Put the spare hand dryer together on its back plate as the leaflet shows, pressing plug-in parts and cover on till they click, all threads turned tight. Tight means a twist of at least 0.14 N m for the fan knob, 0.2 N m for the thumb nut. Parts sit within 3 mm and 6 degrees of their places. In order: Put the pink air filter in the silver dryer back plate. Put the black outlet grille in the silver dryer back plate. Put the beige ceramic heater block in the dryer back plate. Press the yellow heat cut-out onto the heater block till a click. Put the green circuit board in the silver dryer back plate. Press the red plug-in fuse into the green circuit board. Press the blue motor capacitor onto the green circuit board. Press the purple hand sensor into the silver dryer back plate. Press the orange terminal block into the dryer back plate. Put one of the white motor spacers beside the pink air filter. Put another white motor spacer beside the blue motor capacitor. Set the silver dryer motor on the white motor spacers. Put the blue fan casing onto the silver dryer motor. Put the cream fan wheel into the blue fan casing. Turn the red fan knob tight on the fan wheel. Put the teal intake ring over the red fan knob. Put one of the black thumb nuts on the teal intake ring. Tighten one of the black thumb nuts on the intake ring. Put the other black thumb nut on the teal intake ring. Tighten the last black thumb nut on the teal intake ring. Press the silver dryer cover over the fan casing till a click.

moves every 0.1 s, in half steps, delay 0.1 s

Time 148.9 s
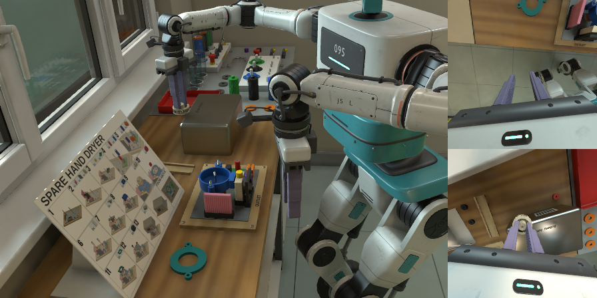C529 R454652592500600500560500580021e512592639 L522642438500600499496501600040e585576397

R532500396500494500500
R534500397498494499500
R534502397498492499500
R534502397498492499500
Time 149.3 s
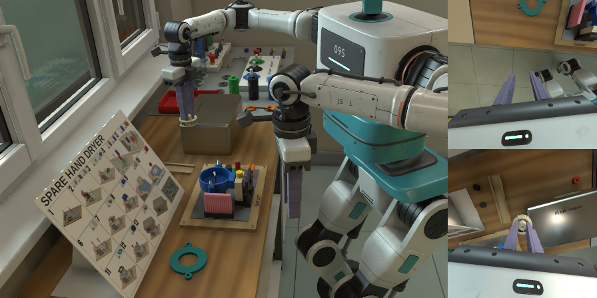C529 R460653572499600501556500583021e506592633 L522642438500600499496501600040e585577397

R534502397498494499500
R532502396500494500500
R531502398500494500500e466494428
R531502398498494499500e470492424
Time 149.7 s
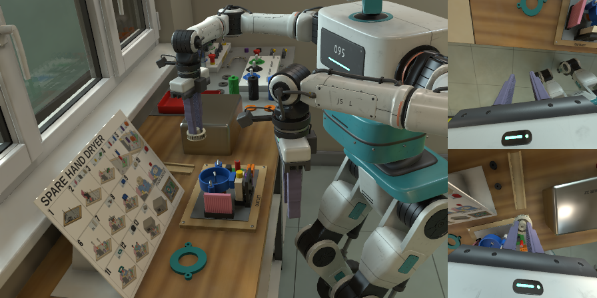C529 R468653546500600501551499586021e496592615 L522642438500600499496501600040e585576397

R533502399498494499500
R534502397498494499500
R531500398497494501500
R530508406499494502500
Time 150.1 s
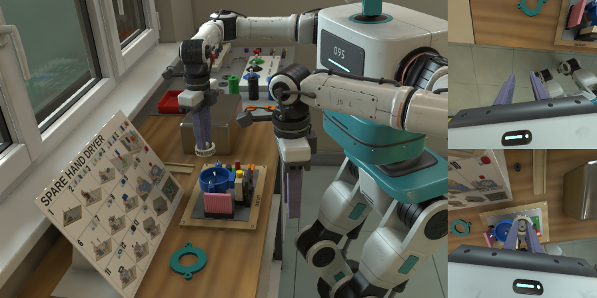C529 R476654524500600501548500588021e491591597 L522642438500600499496501600040e585577397

R526514420500494500500
R519516447498496499500
R509514474
hold
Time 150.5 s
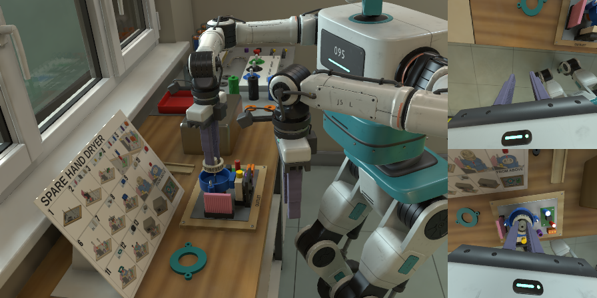C529 R480657511500600500545500589021e490593585 L522642438500600499496501600040e585577397

hold
R500500500
hold
Le501490498
R498506499500504500500
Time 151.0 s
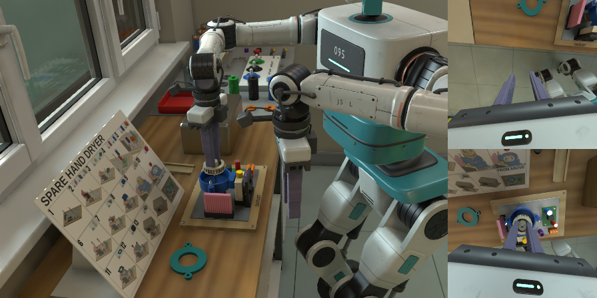C529 R480657511500600500545500589021e490592585 L522642438500600499496501600040e585576397

R498512499500508500500
R499516502502512501500
R499510502500516500500
R500510500500518500500
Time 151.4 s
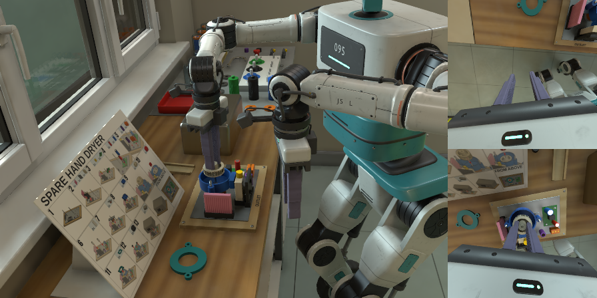C529 R480659511500600500551500586021e490593585 L522642438500600499496501600040e585576397

R500512500500518500500
R500514500500518500500
R500516500500518500500
hold
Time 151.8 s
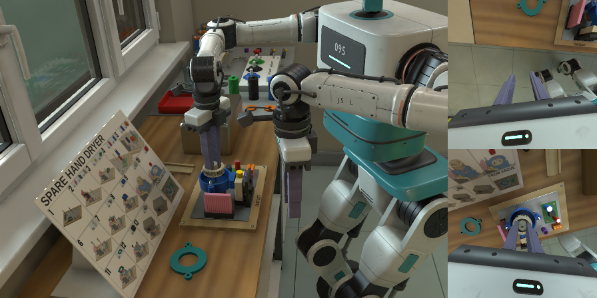C529 R480659511499600500563500578021e490593585 L522642438500600499496501600040e585576397

hold
hold
R501516503501478498500
R501516503501464498500
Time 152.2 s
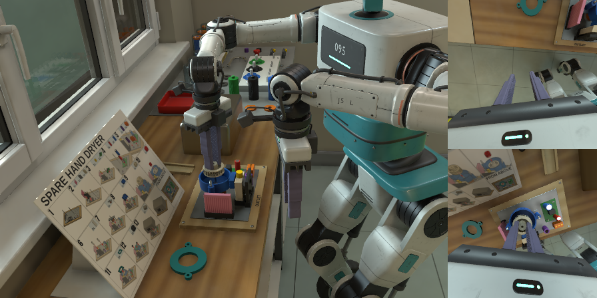C529 R480659511499600500563500578021e490593585 L522642438500600499496501600040e585576397

R501516503501500498500
R501516503500542500500
hold
R502516501501500498500
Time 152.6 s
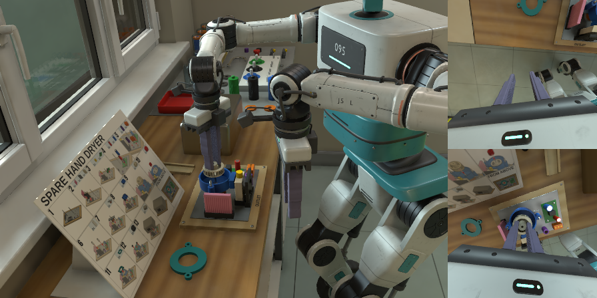C529 R480659511499600500568501573021e490593586 L522642438500600499496501600040e585576397

R502516501501490498500
hold
hold
R501508503503482499500
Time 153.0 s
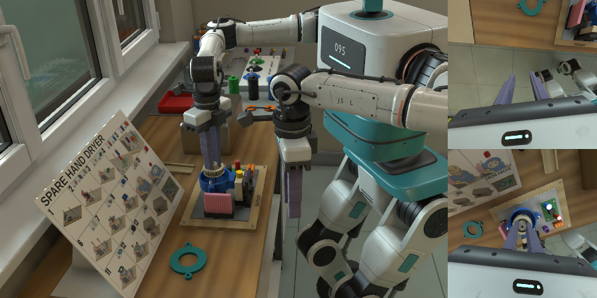C529 R480659511499600500565501576021e490593585 L522642438500600499496501600040e585576397

R499502502503468499500
R499496502501466498500
R501492503500472500500
R500490500500484500500
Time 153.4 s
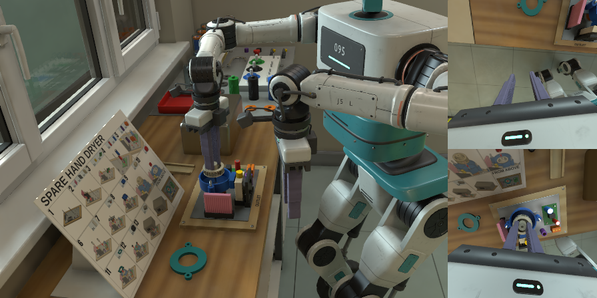C529 R480658511500600500548500587021e490592585 L522642438500600499496501600040e585576397

R500494500
hold
hold
R502504501500504500500
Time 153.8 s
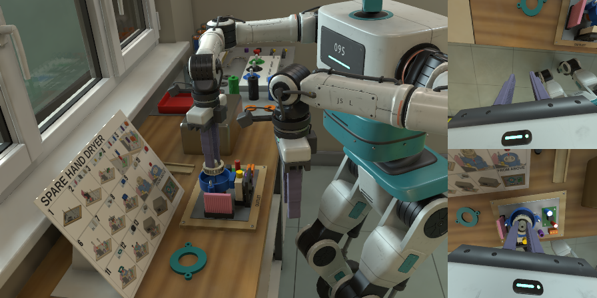C529 R480657511500600500545500590021e490592585 L522642438500600499496501600040e585576397

R502508501500508500500
R502512501500514500500
R500510500500518500500
R500508500500518500500
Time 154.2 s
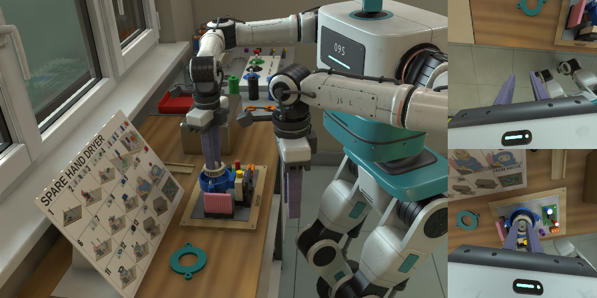C529 R480659511500600500553500585021e490593585 L522642438500600499496501600040e585576397

R500508500500518500500
R500506500499518502500
R500504500499516502500
R500502500500510500500
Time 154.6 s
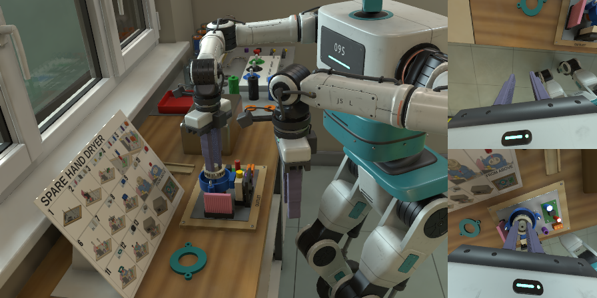C529 R480660511499600500564500577021e490594586 L522642438500600499496501600040e585576397

hold
hold
R500510500
R500522500
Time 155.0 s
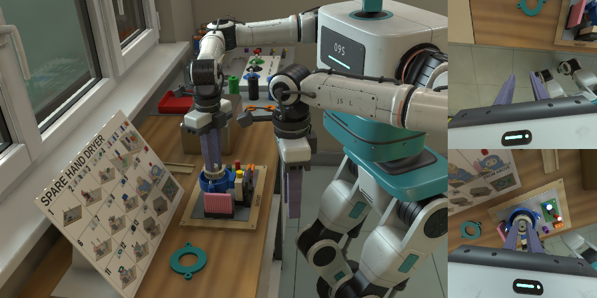C529 R480661511500600500565500576021e490594585 L522642438500600499496501600040e585576397

R500530500
R500530500
R500522500
R500512500
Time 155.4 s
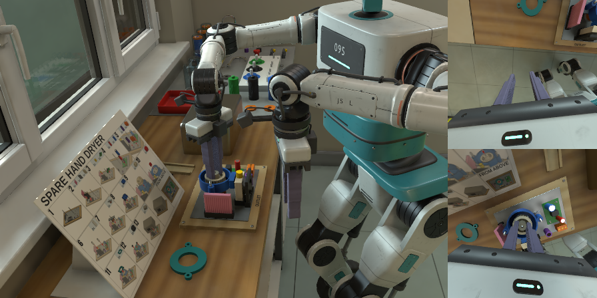C529 R480667511500600500565500576021e490597585 L522642438500600499496501600040e585576397

R500506500
hold
hold
R500502500500500500512
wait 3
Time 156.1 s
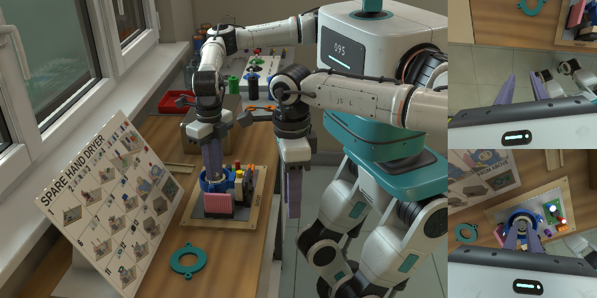C529 R480668511500600500565500576021e490597585 L522642438500600499496501600040e585576397

hold
hold
R500496500
R500486500
R500468500
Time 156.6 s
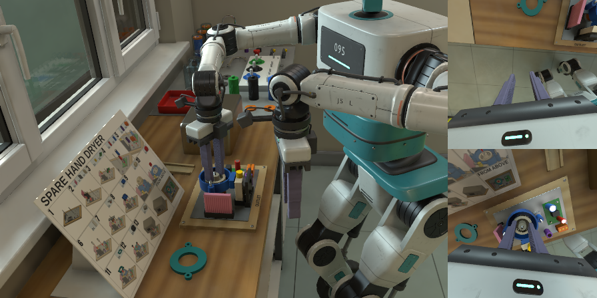C529 R480667511500600500565500576033e490597585 L522642438500600499496501600040e585576397

R500452500
R496448514
R492454534
R487472560500496500523
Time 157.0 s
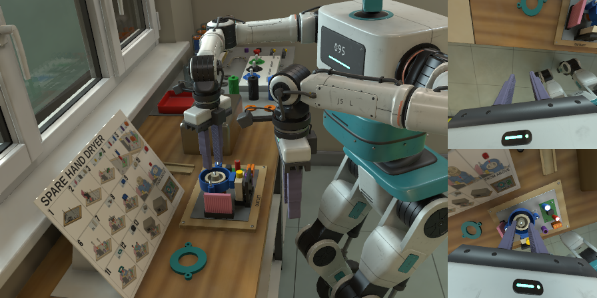C529 R480657513499600500565500576033e490593587 L522642438500600499496501600040e585576397

R481488583
R479500598501496498500
R478502601501494498500
R477504603501494498500
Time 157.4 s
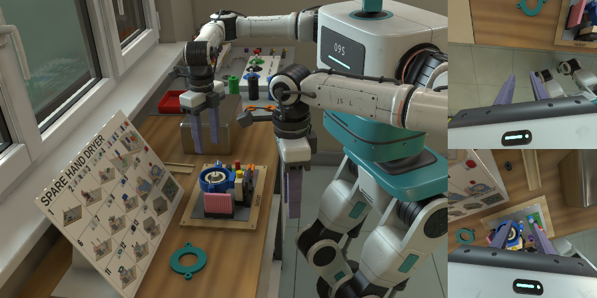C529 R475655535500600500562500579056e493592608 L522642438500600500496500600040e585576397

R479504604502494501500
R479502604502494501500
R477502603
R477502603501496498500e541496570
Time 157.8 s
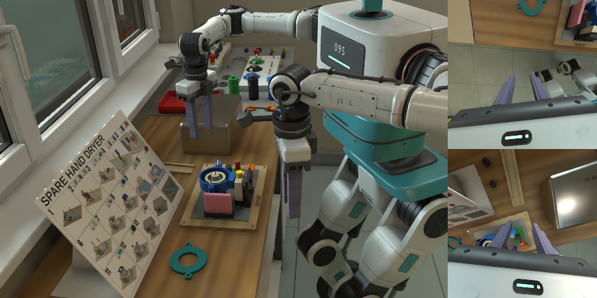C529 R470656558499600500559501581056e501593626 L522642438500600500496500600040e585576397

R477502603500494500500e544496565
R477502603502494501500e546498559
R477502603502496501500e546500549
R475502603500496500500e544500545
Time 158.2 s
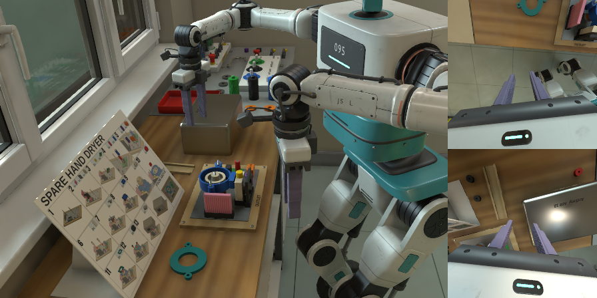C529 R465656578500600500556500583056e509592637 L522642438500600500496500600040e585576397

R477502603500494500500e541500540
R477502603502494501500
R477504603502496501500
R477504603502496501500
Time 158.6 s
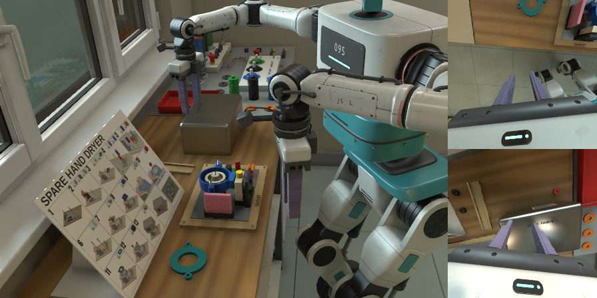C529 R459657603499600499552501585056e521592648 L522642438500600499496501600040e585576397

R477502603502494501500
R478504601502494501500
R478510595500496500500
R482530582500496500500
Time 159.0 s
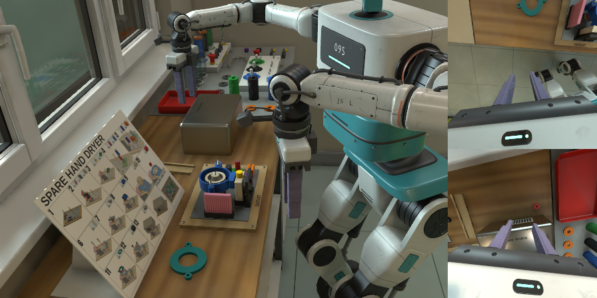C529 R454658626500600499549501587056e526593651 L522642438500600499496501600040e585576397

R487556560502496501500
R491578542
R492590527
R496580518
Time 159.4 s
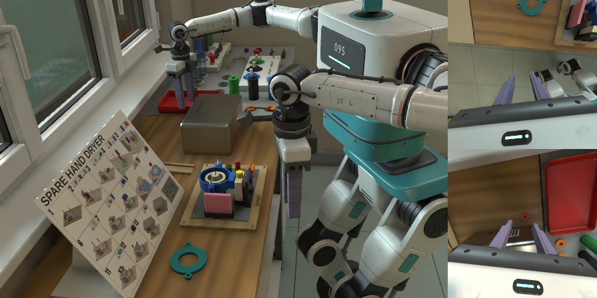C529 R452674636500600500547501588056e525596651 L522642438500600499496501600040e585576397

R498556510
R498530505
hold
hold
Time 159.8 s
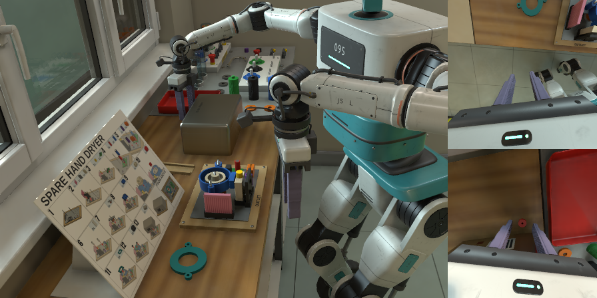C529 R452682638499600500547501588056e525598650 L522642438500600499496501600040e585576397

R500500500
hold
R500504500
R500510500501498498500
R500516500
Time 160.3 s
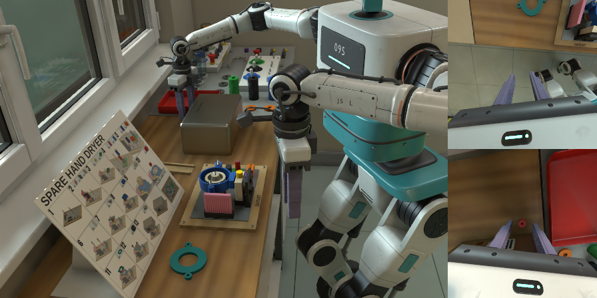C529 R452683638500600500547500588056e524598650 L522642438500600499496501600040e585576397

R500524500
R498524499
R498520499e497498497
R500512500
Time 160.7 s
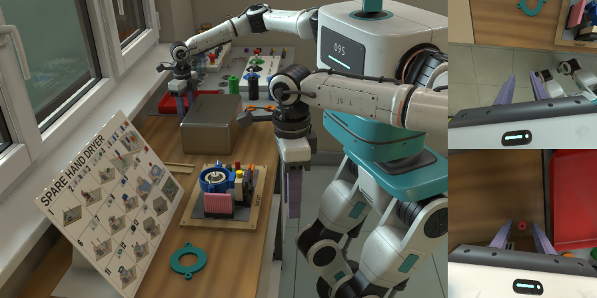C529 R452688638500600500546500589056e523599649 L522642438500600499496501600040e585576397

R500504500
hold
R501500498500500500460
hold
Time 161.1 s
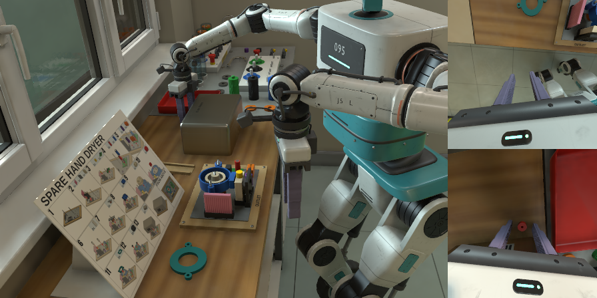C529 R452688638500600500546500589056e523599649 L522642438500600499496501600040e585576397

hold
hold
hold
hold
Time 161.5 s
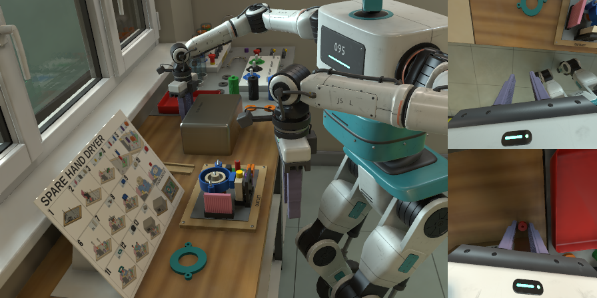C529 R452688637500600500546500589024e523599649 L522642438500600499496501600040e585576397

hold
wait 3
R500490500 L488508503500504500540
R500476500 L473518508500508500540
R501452498 L451532511500516500540
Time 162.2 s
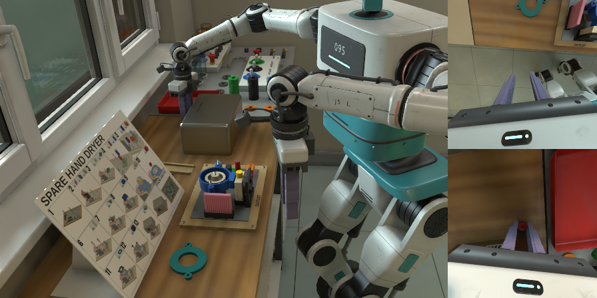C529 R452686637500600500546500589024e523598649 L520643439500600500498500600040e584576397

R501430492500498500500 L434544517500522500540
R503410484500494500500 L421552520500524500540
R505402478501492498500 L417556520501526503538
R507412464499490497500 L416556522501528503500
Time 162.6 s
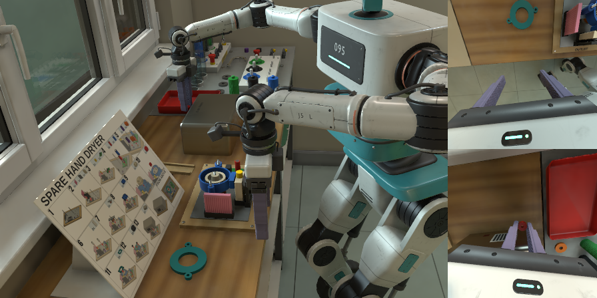C529 R452667634500600500543500590024e526594651 L503655443501600500517500598118e566579404

R512428448498486499500 L416556522499528502500e429520543
R518456425500478500500 L416554522499528502500e428524549
R521482407500470500500 L417554520499526502500e434532552
R522496394499468497500 L414556521501526503500e435532559
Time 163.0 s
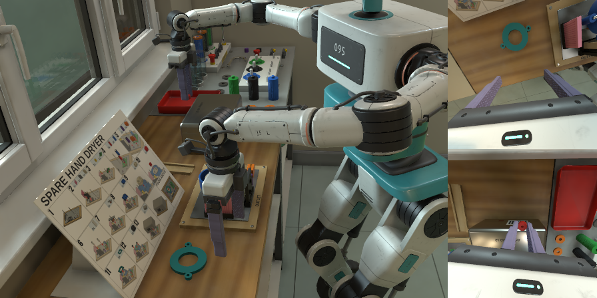C529 R455657622499600501531500595024e525593651 L487666447501600500535500594118e554583412

R523500392499468497500 L414556521501528503500e436538566
R525500393498468499500 L419552521499526502500
R525500393498468499500e464496473 L426548520498524504500
R525500393498468499500e461496465 L443536515498518504500
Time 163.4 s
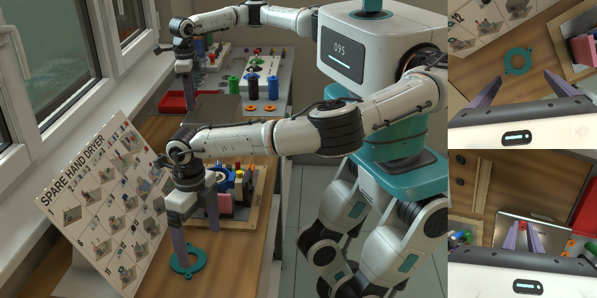C529 R461656598500600500507500600024e519593647 L470678452501600500553499585118e540592427

R525500393500468500500e457496459 L464524508499512502500
R525502393500468500500 L481510503
R522502394498468499500
R525502393498468499500
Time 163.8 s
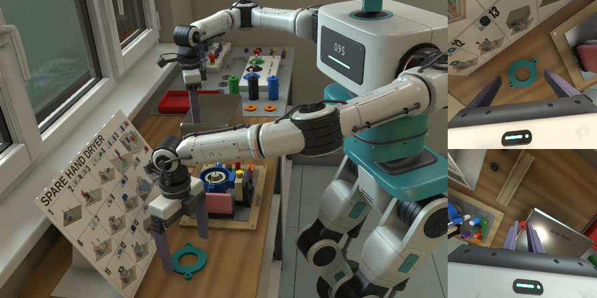C529 R467657572500600501479499598024e507592634 L463682454501600500559500580118e534598437

R525502393498468499500
R522502394498468499500
R522502394498468499500e458496425
R525502393499468502500
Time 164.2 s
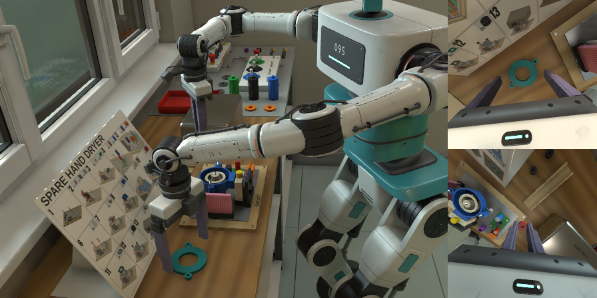C529 R472657548501600500456500590024e497592618 L463682454500600500559500581118e534598437

R525502393499468502500
R523504392498468499500
R522504394498468499500
R523508403499470502500
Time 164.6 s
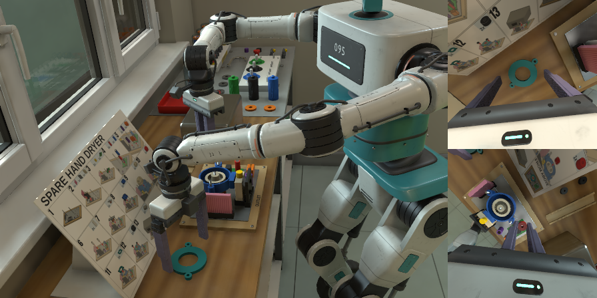C529 R477658524501600501435500576024e491593598 L463682454500600500559500581118e534597437

R519512417499474502500
R511514444497484501500
R506512472498492499500
hold
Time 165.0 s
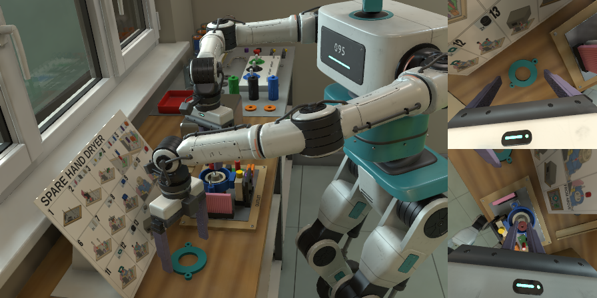C529 R480660511500600500425500566024e490594586 L463682454500600500559500581118e534597437

R501502498
hold
hold
R499506502499504502500
R499512502499508502500
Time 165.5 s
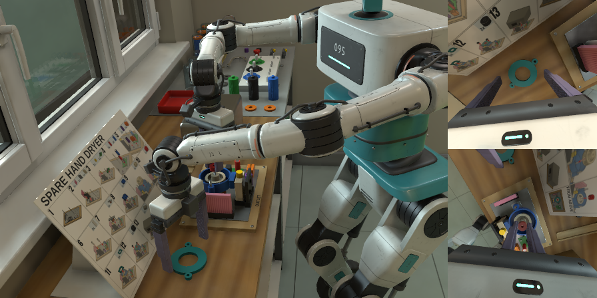C529 R480661511500600500426500567024e490595586 L463682454500600500559500581118e534597437

R499514502500512500500
R500510500500516500500
R500508500500518500500
R500508500500520500500
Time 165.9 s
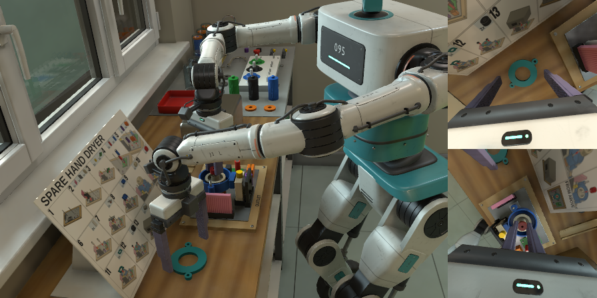C529 R480663511500600500432500574024e490596586 L463682454500600500559500581118e534597437

R500506500502520501500
R500504500502516501500
R500504500500510500500
hold
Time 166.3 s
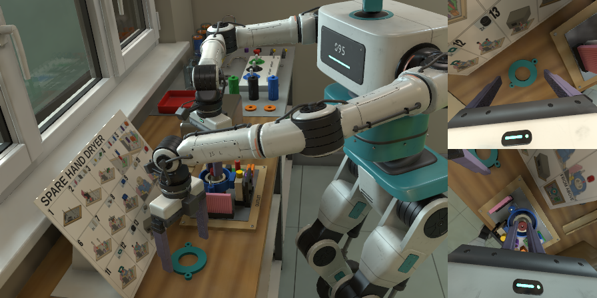C529 R480664511499600500443500582024e490596586 L463682454500600500559500581118e534597437

hold
R500504500500524500500
R500504500500552500500
R500504500500576500500
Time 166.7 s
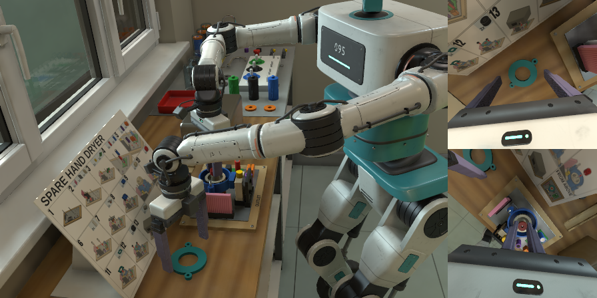C529 R480664511499600500460500592024e490596586 L463682454500600500559500581118e534598437

R500504500500592500500
R500504500500600500500
R500504500500602500500e500498500
R500504500500602500500
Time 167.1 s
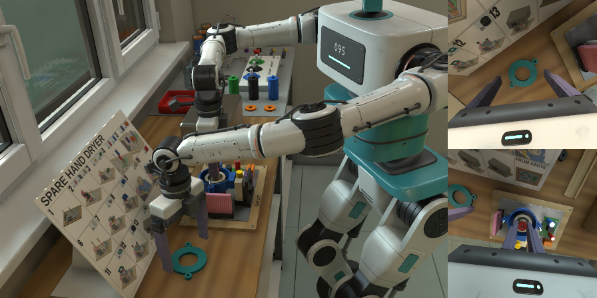C529 R480664511499600500531500595024e490596585 L463682454500600500559500581118e534598437

R500504500500602500500
R500504500500604500500
R500504500500604500500
R500504500500602500500
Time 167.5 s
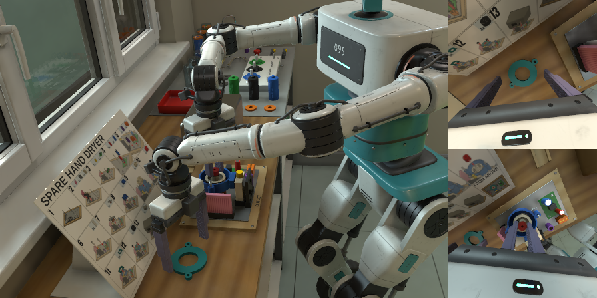C529 R480664511500600501589500546024e490597585 L463682454500600500559500581118e534598437

R500504500500602500500
R500504500500602500500
R500504500500602500500
R500504500500602500500
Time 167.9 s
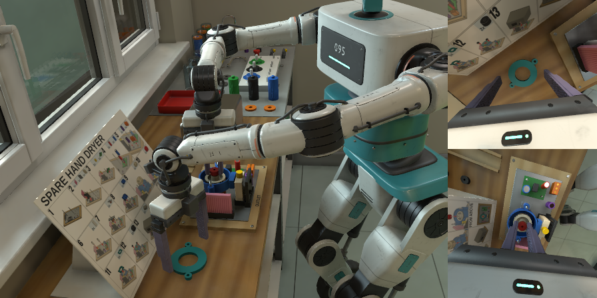C529 R480664511500600501596500471024e490598585 L463682454500600500559500581118e534598437

R500504500500602500500
R500504500500602500500
R500504500500602500500
R500504500499602502500
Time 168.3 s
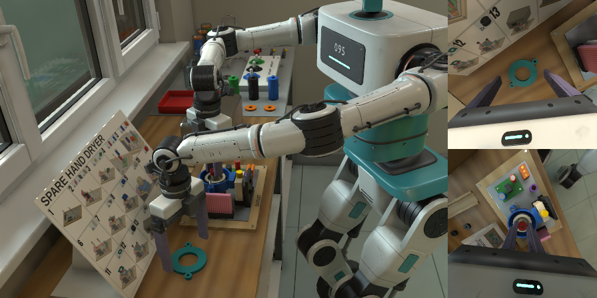C529 R480664511501600500549500413024e490599585 L463682454500600500559500581118e534598437

R500504500499604502500
R500504500500604500500
R500504500500602500500
R500504500500602500500e500500500
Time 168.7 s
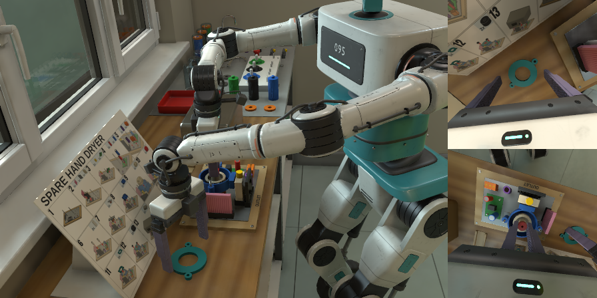C529 R480664511500600500474500403024e491600585 L463682454500600500559500581118e534598437

R500504500500602500500
R500504500500602500500
R500504500500600500500
R500504500500584500500
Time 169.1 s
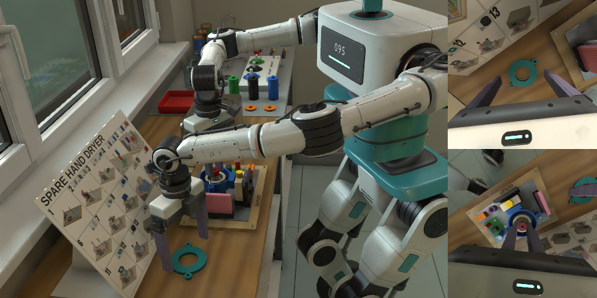C529 R480664511500600500414500448024e491601586 L463682454500600500559500581118e534597437

R500504500500564500500
R500504500500536500500
hold
R500504500500502500500
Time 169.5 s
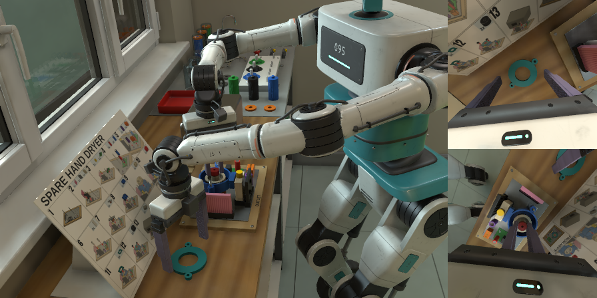C529 R480664511500600500403500476024e491601586 L463682454500600500559500581118e534597437

hold
R500504500500500500510
hold
hold
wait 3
